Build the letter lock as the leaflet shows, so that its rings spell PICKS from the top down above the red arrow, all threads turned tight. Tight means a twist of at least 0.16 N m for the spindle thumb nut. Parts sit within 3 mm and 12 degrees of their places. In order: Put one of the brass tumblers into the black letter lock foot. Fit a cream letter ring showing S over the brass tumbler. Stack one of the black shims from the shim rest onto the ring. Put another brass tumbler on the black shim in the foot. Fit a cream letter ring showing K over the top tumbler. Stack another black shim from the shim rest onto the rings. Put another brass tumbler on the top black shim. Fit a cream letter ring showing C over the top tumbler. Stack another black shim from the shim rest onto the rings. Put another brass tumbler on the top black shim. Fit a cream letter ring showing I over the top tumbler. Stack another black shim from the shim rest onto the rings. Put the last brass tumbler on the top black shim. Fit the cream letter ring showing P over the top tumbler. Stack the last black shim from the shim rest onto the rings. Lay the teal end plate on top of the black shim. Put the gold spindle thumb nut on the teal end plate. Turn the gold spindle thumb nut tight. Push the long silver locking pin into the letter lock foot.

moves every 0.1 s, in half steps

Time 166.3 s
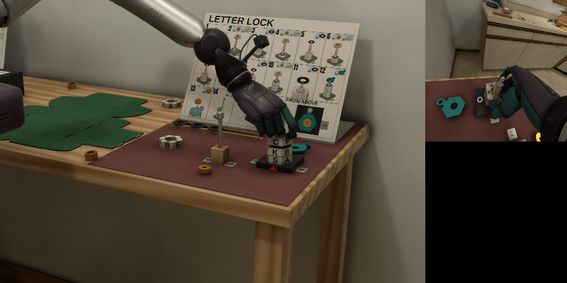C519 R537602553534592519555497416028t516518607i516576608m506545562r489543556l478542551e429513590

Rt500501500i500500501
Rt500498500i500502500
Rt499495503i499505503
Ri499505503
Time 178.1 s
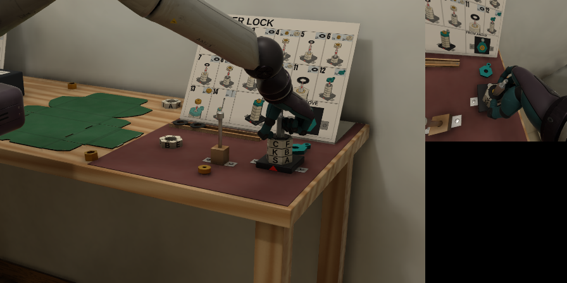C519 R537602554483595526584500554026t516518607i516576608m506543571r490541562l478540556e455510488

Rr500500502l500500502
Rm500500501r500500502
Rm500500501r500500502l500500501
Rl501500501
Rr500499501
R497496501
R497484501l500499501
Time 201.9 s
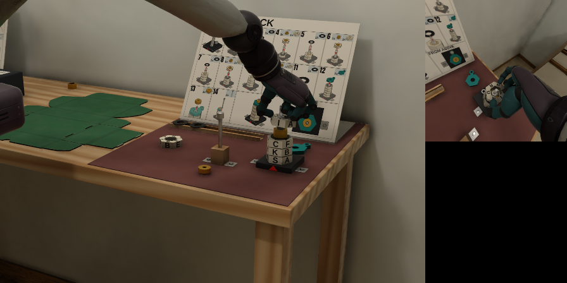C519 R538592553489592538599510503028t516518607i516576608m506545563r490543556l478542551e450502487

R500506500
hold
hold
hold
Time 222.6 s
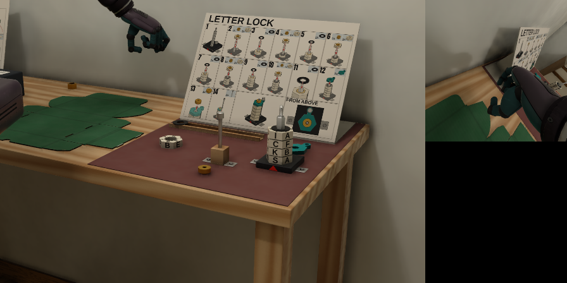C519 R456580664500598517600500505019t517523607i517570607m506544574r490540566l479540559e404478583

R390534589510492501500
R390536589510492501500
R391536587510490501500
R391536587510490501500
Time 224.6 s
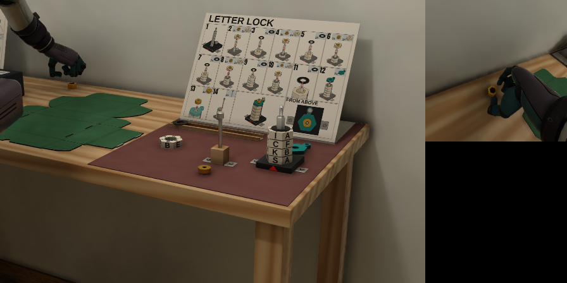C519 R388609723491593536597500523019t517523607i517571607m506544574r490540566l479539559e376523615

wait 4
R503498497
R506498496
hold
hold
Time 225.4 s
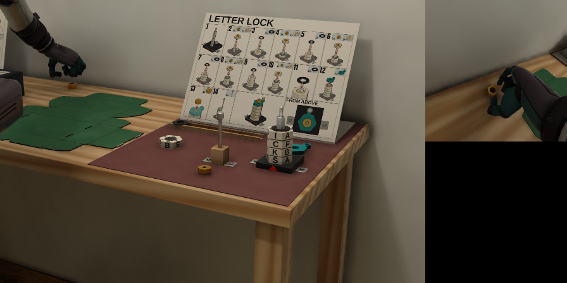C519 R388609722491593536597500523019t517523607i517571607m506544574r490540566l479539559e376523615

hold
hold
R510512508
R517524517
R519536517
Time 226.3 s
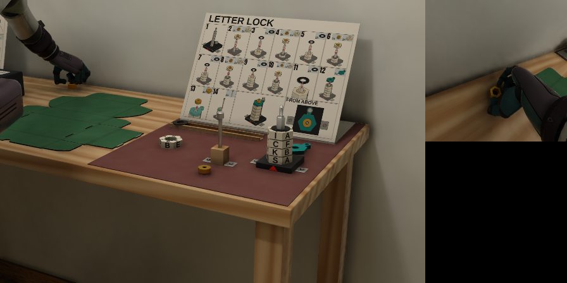C519 R390616725491593536597500523019t517523607i517571607m506544574r490540566l479539559e378532617

hold
hold
Rt500505500i500495500
hold
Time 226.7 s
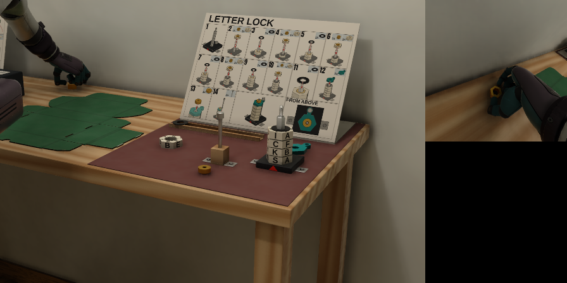C519 R390616725491593536597500523018t517524607i517569607m506544574r490540566l479539559e378532617

Rt501504500i501495500
Rt501502500i501496500
Rt500499500i500499500
Rt500506497i501492497m500500499r500500498l500500499
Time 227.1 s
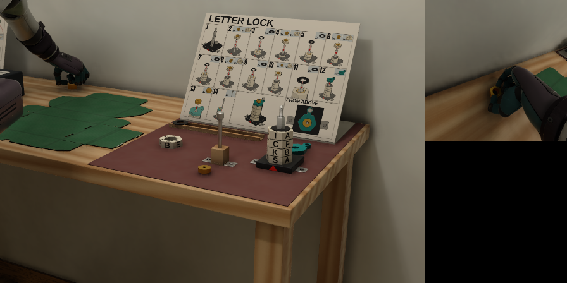C519 R390616725491593536597500523012t517527607i518565608m506544574r490540566l479539559e378532617

Rt501515493i503485492m500500497r500500497l500500497
hold
Rt502518492i503483491m500500497r500500497l501500498
Ri502482491m500500497r500500497l501501498
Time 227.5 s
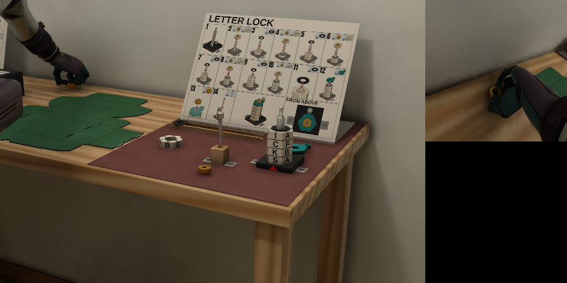C519 R390616725491593536597500523012t517528607i521565608m506544571r490540563l479540556e378532617

Rt501514494i499486493m500500497l501501498
Rt501509496i495491495m500500497r500500497l500500498
Rt502506497i493493496m500500497l500500498
Rt502506497m500500497r500501497l500500498
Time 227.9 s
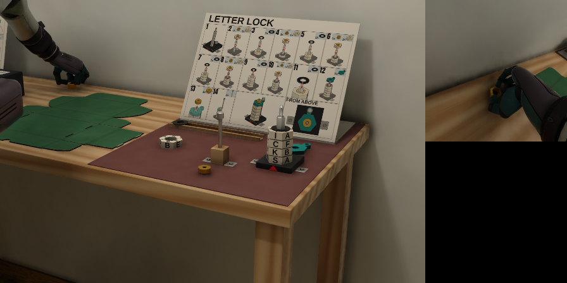C519 R390616725491593536597500523012t518528607i518565608m506544567r490540560l479540554e378532617

Rt501507496m500500497l500501498
R501500496t501508496m500500497r500501498l500501498
R505494493t501509496i502491496m500501498r500501498
R508486488t501510495i502490495l500501499
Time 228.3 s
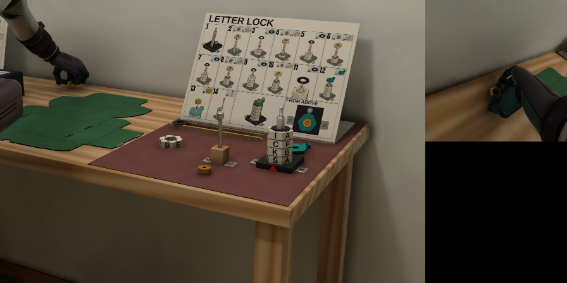C519 R390616725491593536597500524012t518527607i518565608m506544563r490541557l478541551e378532617

R521474476500498500500t500509496i501491496m500501499r500502499
R537462460500494500500t500506497i501494497e514418484
R559454436500490500500t500505497i501495498e525386471
R575452412500488500500
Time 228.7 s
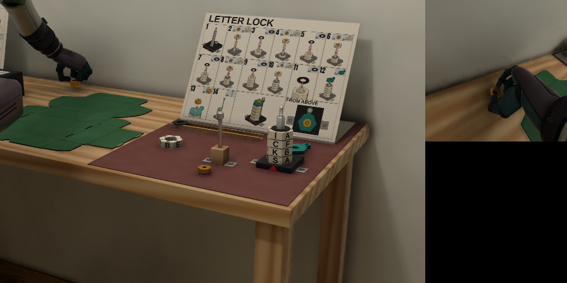C519 R395612720491593536597500526013t518527607i518565608m506545562r490543556l478542551e380521615

R588452395500486500500i501494497m500500501
R594456389500486500500t500506497i501492497
R595460387499484502500t500508497i501491496
R597466386499484502500t500509496i502490495
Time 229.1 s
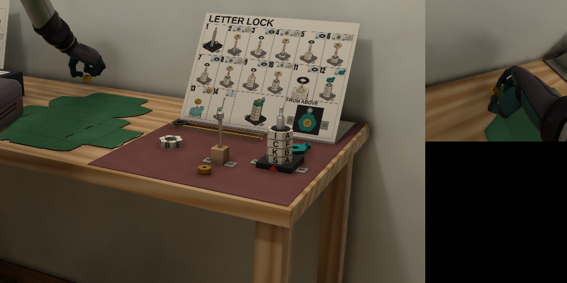C519 R408605704488593536594499533013t518528607i517565608m506545563r490543556l478542551e385501606

R595468385499484502500t500510496i502489495m500500499e522418444
R595470387498484499500t500508496i502490495
R585472398498486499500t501509496
R573476413500488500500t500510495i502489494
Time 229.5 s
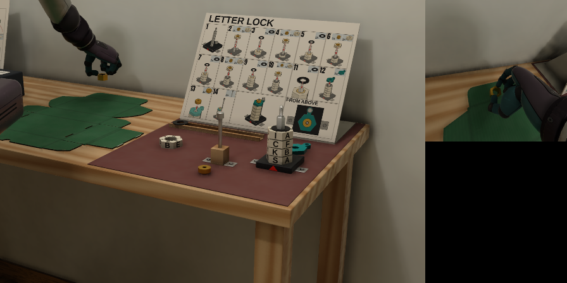C519 R423600687485593534591499542013t518528607i518565608m506545562r490543556l478542551e388489598

R563482424500490500500t500509496i502490495e453480488
R561484422497490501500t500506497i501493497e416502504
R568482414497490501500t500505498e414512510
R577476406500488500500t500504498i501494497e442510507
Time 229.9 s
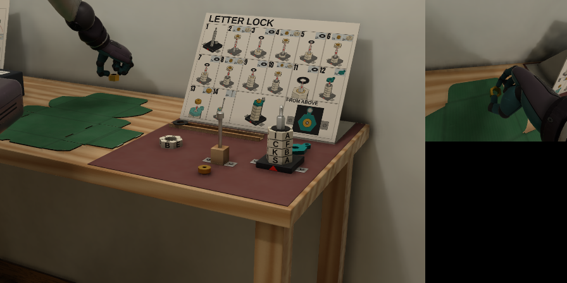C519 R433598675482593532588501547013t518527607i517565608m506545562r490543556l478542551e378487597

R588470400503486499500e485502501
R597468394503484499500m500500501
R598470390501484498500
R599474388500484500500
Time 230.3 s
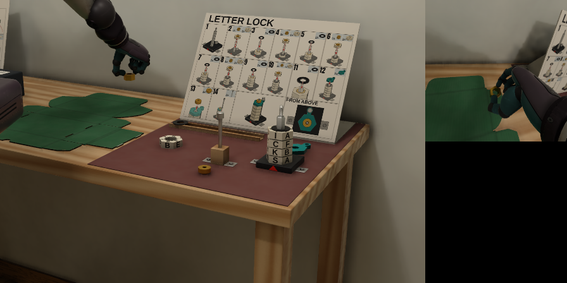C519 R447593659480593531584500554013t518527607i518565608m506545563r490543556l478542551e378486597

R597476388500484500500
R597476386500484500500
R597476386500484500500
R595476385500484500500
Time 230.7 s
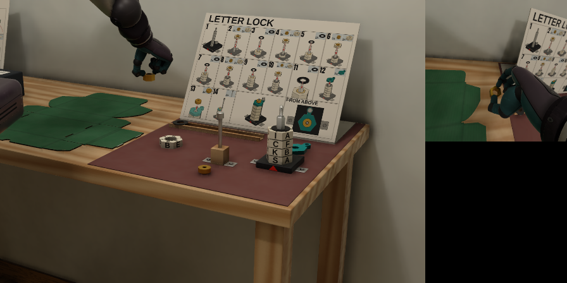C519 R462589642478593530579500561013t518527607i518565608m506545563r490543556l478542551e389484594

R595478385500484500500e588504484
R595478385500484500500e591510483
R597480386500484500500e593516482
R597480386500484500500e597518477
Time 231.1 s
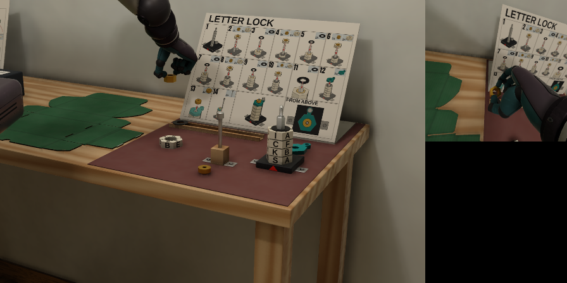C519 R477586624475593528574500568013t518527607i518565608m506545563r490543556l478542551e403485591

R595480385499484502500e598522473
R595480385500484500500e600524467
R595480387500484500500e602530464
R595480387500484500500e602534457
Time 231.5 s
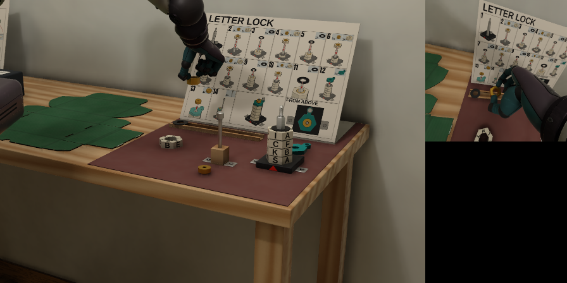C519 R492583606473593525567500574013t518527607i518565608m506545563r490543556l478542551e418489587

R595482385500484500500e604538452
R595484385500484500500e605542444
R595484385500484500500e603546437
R595484385500484500500t499506497i501493497e602550428
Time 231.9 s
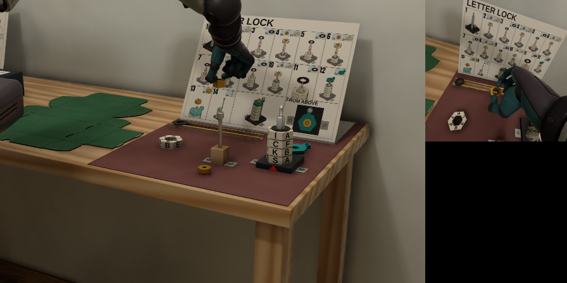C519 R507581589470593523561500580013t518527607i518565608m506545563r490543556l478542551e434495579

R594486385500484500500t499507497i501492496m500500499e598554420
R594486385502484501500t500508497i502491496e597560411
R593490386502484501500t500509496i502490495
R590492390500484500500t501510495i502489494
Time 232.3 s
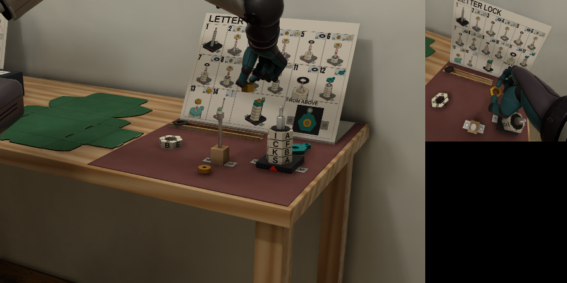C519 R522579571468593520553500585013t517527607i518565608m506545562r490543556l478542551e450504565

R582496400500486500500
R569500412501488498500
R553506434501492498500
R534508457501494498500
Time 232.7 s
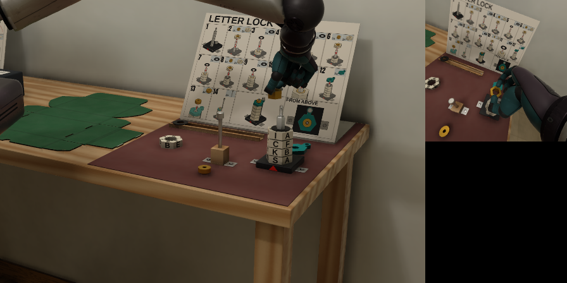C519 R534579556467593518547500588013t518527607i518565608m506545562r490543556l478542551e460514549

R517506476
hold
R501500496i502490495
Rt500506497i501492497
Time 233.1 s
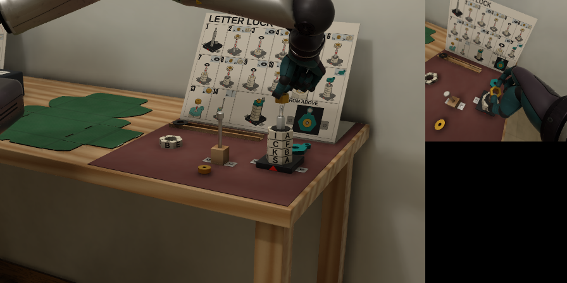C519 R537580553467593517546500589013t518527607i518565608m506545562r490543556l478542551e462517545

Rt499505498i500494498
hold
Ri501494497
Rt500504498m500500501
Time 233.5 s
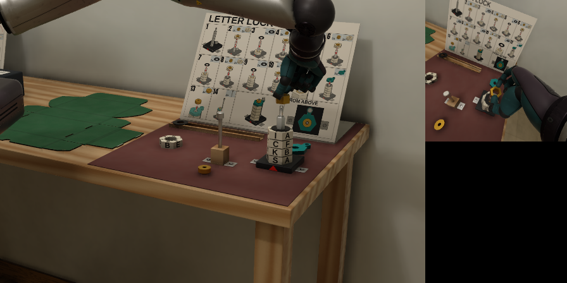C519 R537580553467593517546500589013t517527607i517565609m506545562r490543556l478542551e462518545

R495498502
hold
hold
R496498501
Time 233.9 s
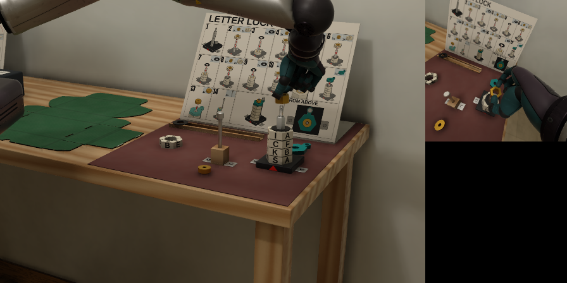C519 R537580553467593517546500589013t517527607i518565608m506545563r490543556l478542551e462517545

hold
hold
R498514499502494501500
R497530501504490501500
R498540499504490501500
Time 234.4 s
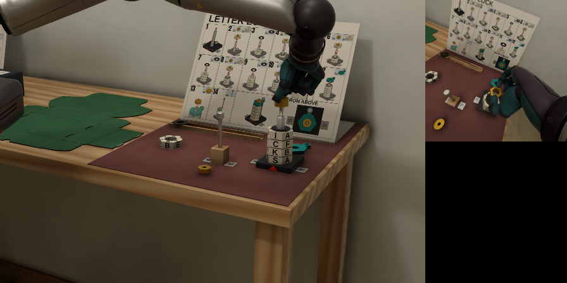C519 R536583553466593517543499590013t517527607i518565608m506545563r490543556l478542551e463519545

R497540501
R496538501
R497536501
R498538499e506528502
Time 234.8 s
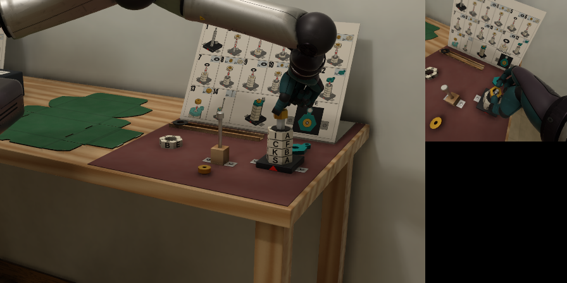C519 R536589553466592517541498591013t517527607i518565608m506545563r490543556l478542551e464523543

R498540499t501503498i501496498l500500501
R498530499t500501499i500498499l500500501
Rt500499500i500501500l500500499
Rt500496501i500503500l500500499
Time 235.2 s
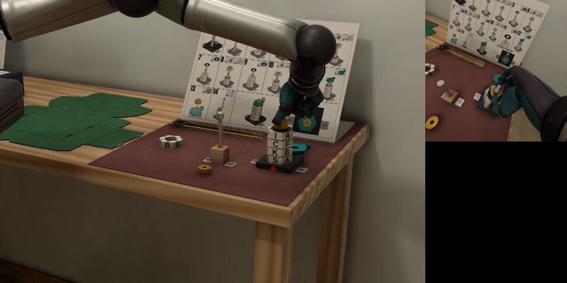C519 R537594553466592517541498591013t517527607i518565608m506545563r490543556l478542551e465526544

Rt499494502i499505500
Rt499496500i499506500m500499505r500499502l500500503
Rt500499498m500500506r500498506l501499504
Ri500501499m500500506r500499505l501498506
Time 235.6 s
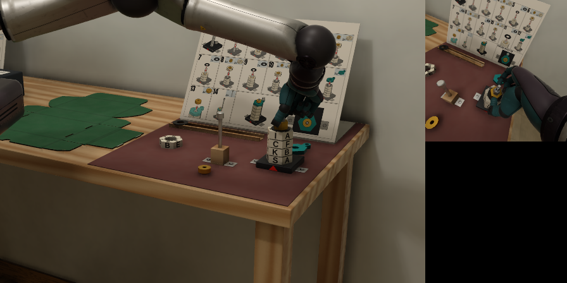C519 R537594553466592517541498591021t516522607i517571608m506545568r490541560l478541554e465526544

Rm500500505r500499503l501499503
Rm500499504r500500502l501498504
Rm500499503r500500502
Rr500500502l500499503
Rm500500501r500500502
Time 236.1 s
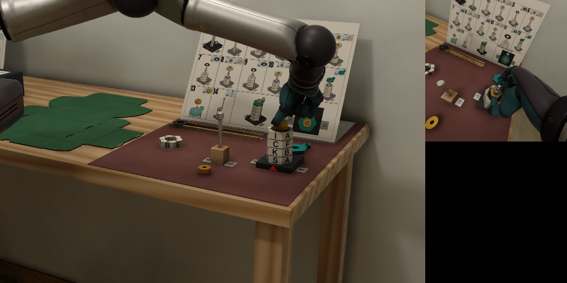C519 R536594553466592517541498591020t517523606i517571607m506544573r490541564l479539559e465526544

Rr500500502l500500501
hold
R498496499r500499501
R498484499
R498466499r500500501
R496438499
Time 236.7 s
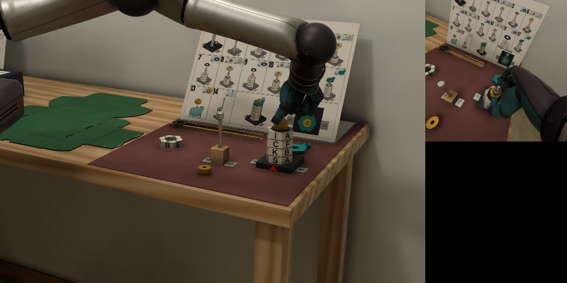C519 R537592553466592517541498591020t517523606i517571607m506544574r490540566l479539560e464525544

R493418502500502500500t499495500i499506500
R470418513500510500500t498490504i498510504
R445434525500522500500t499491504e450404576
R416464540500532500500e429394604
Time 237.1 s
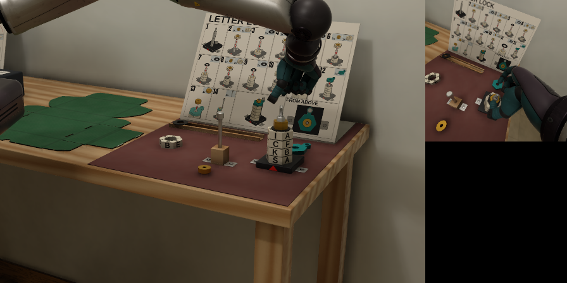C519 R534580555466592519545498589033t515514609i515580611m506544574r490540566l479539560e461515548

R395492550498540499500e413396614
R383518554498546499500e405406609
R377534554497548501500e400416598
R375546554499548502500e399428588
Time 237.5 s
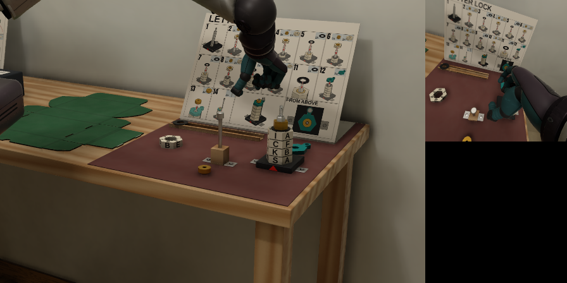C519 R518581564472593526565498576035t516513610i515581611m506544574r490540566l479539560e446499566

R375552554499548502500e401440576
R375558554499548502500e402450567
R375562554497548501500e404458562
R378566552497546501500e408468557
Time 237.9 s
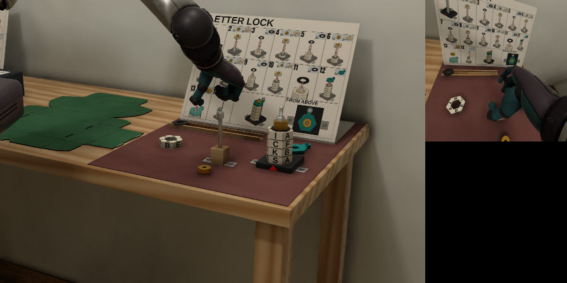C519 R499589573480592532582498557035t516513610i515581611m506544574r490540566l479539560e431490577

R380570551497546501500e415480555
R390570546497542501500e424494554
R401570541499538502500
R422564530499530502500
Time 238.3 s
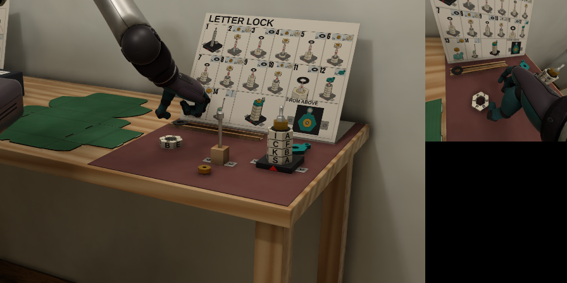C519 R482600582487593536593499536035t516513610i515581611m506544574r490540566l479539560e419488586

R444556521499522502500
R467538510
R483522505
hold
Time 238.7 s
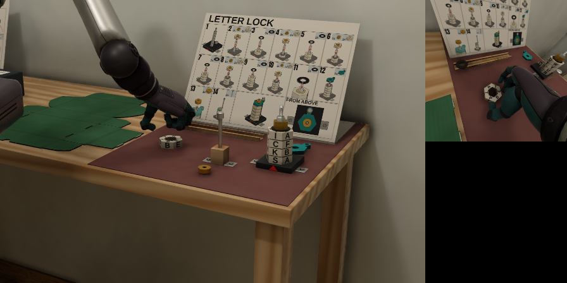C519 R475608585490593536596500527035t516513610i515581611m506544574r490540566l479539560e416492591

hold
R498500499500500500500
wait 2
R505508504
R513522511
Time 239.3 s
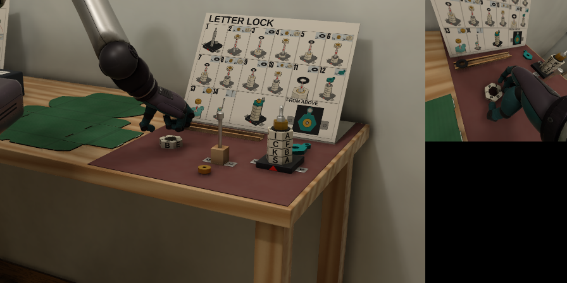C519 R475608585490593536596500527035t516513610i515581611m506544574r490540566l479539560e416492592

R515534512
R510538508
R506532502
R501522498
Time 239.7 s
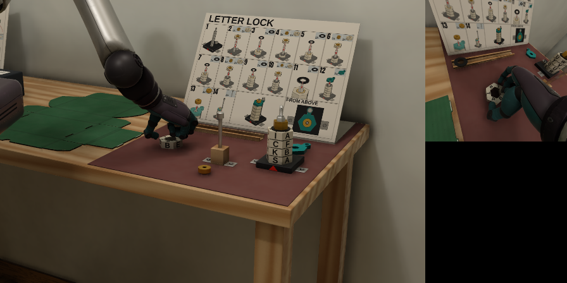C519 R477614587490593536596500527035t516513610i515581611m506544574r490540566l479539560e418498594

hold
hold
hold
Rt500502498i501498497
Rt501505496i501495496
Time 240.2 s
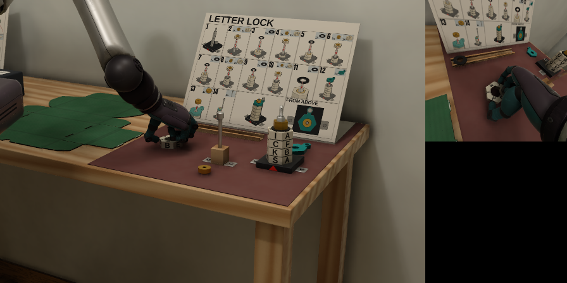C519 R477615586490593536596500527034t516513610i515580611m506544574r490540566l479539560e419499595

hold
Rt500503499i500500499
Rt500507498i501494498m500500499r500500498l500500499
Rt500505499i501495499m500500497r500500497l501500498
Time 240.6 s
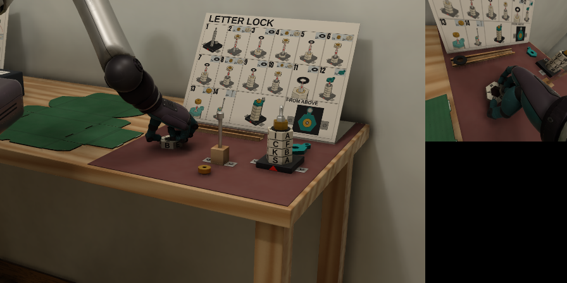C519 R477615586490593536596500527027t516518607i516577607m506544574r490540566l479539559e419499595

Rl501500497
Rm500500497r500500497
Rt500505499i500494499m500500497l500501498
Rt500506498i500493498r500501498
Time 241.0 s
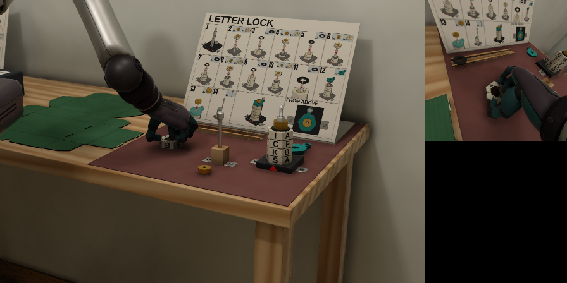C519 R477615586490593536596500527027t516518607i516577608m506544570r490540562l479539556e419499595

Rt500507498i501492498m500500498r500501498l500501498
Rm500500498
Rt500508498i501491497m500500498r499501498l500501498
Rt500509498i501490497m500500498r499501498
Rm500501498r500501498l500501498
R501500498t501510497i502489497m500501498r500501498
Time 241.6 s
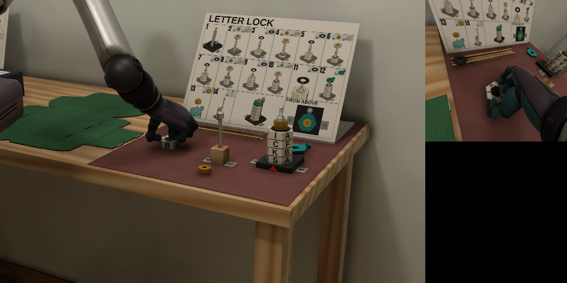C519 R477615586490593536596500527027t516518607i516576608m506544565r490542558l478541553e419499595

Rm500501498r500501498l500500498
hold
hold
R501494498
R501484498
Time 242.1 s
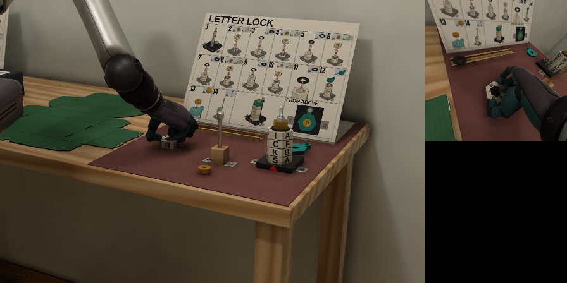C519 R477615586490593536596500527028t517518607i517577608m506545564r490543557l478541551e419499595

R503462497
R509440493500496500500
R527420482500488500500
R551406469500478500500t499510497m500500499r500500499l500501499
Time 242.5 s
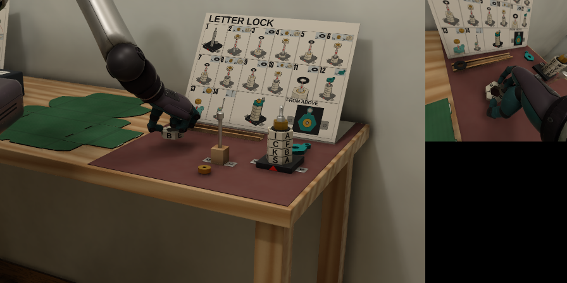C519 R479608586489593536596500529027t517519607i517577608m506545564r490543557l478541551e417493591

R575404456500470500500
R590408449500464500500
R599416442500462500500
R602422440500460500500
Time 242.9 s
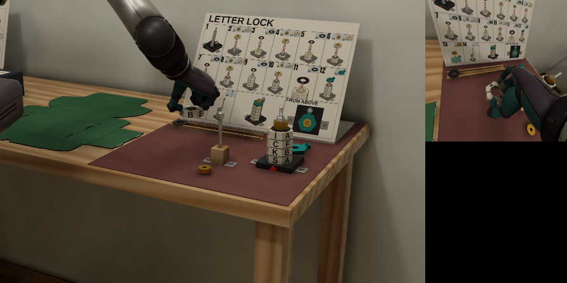C519 R492594579483593534589500545027t516519607i517577608m506545563r490543556l478542550e424487581

R605428437500458500500e580524448
R607434438500456500500e587538446
R609438437500456500500e593548440
R612444435500456500500e597556428
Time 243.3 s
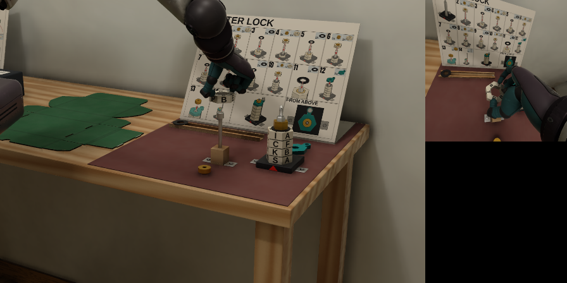C519 R508583570476593529576500564027t516519607i517577608m506545563r490543556l478542550e437492572

R612450435500454500500e601568417
R612460435500454500500e602580404
R606478440500456500500e600596397
R600496444500458500500
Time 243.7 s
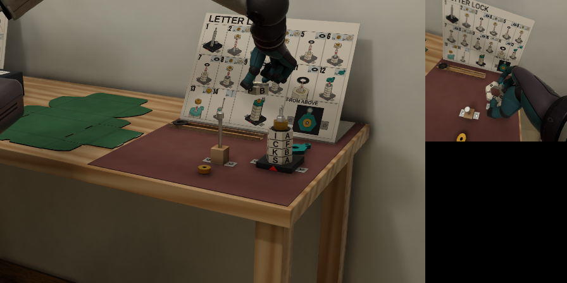C519 R526576559469593522558500581027t516519607i517577608m506545563r490543556l478542550e452503558

R577524455500466500500
R550554471
R524562485497488501500
R510552497490496505500
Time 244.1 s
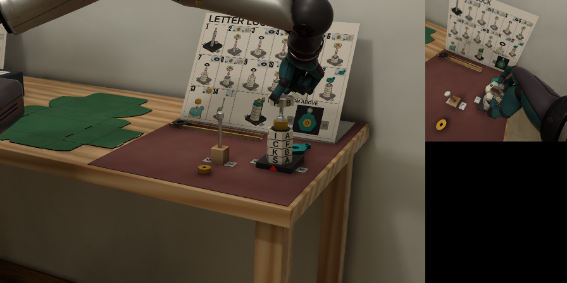C519 R536582553466592516546501589027t516519607i517577608m506545563r490543556l478542550e462518545

R505536504482498509500
R502526507475500510500
R502518507480500508500
hold
